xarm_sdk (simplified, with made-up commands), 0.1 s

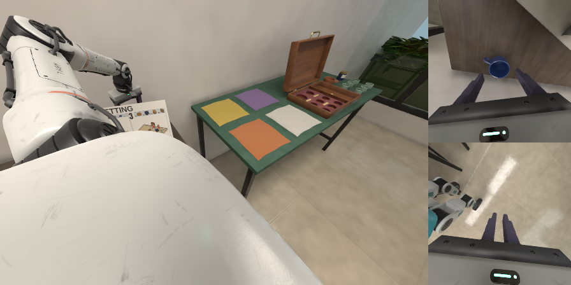R 289 -391 1009, 0 0 -100, 44 -90 0, 18. L 135 854 917, -10 29 -95, -95 -32 0, 92. Base. Head 54 46. Camera 117 66 1368, 41 57 -72, 81 -58 0
right.set_servo_cartesian([288.9, -391.0, 1009.1, 179.9, 0.3, 26.4])
right.set_gripper_position(121)
left.set_servo_cartesian([134.8, 854.0, 917.5, 179.9, 17.8, -71.3])
left.set_gripper_position(614)
base.move(0.0, 0.0, 0.0)
head.move(54.4, 45.9)

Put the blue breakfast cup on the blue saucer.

right.set_servo_cartesian([288.9, -391.1, 1009.1, 179.9, 0.3, 26.4])
left.set_servo_cartesian([133.8, 857.3, 900.1, 179.6, 18.2, -71.9])
